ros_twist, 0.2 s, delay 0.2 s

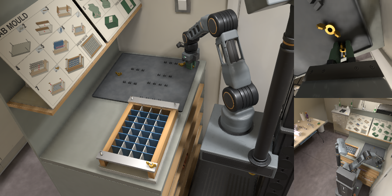R 364 -329 18, 0 0 -100, -37 -93 0, 17. Base. Camera 18 934 968, 34 -66 -67, -92 -37 -10

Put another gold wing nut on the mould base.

twist: {linear: {x: -0.007, y: 0.062, z: 0.094}, angular: {x: 0.00, y: 0.00, z: 0.07}}
gripper: {position: 0.000}
cmd_vel: {linear: {x: 0.000, y: 0.000}, angular: {z: 0.00}}
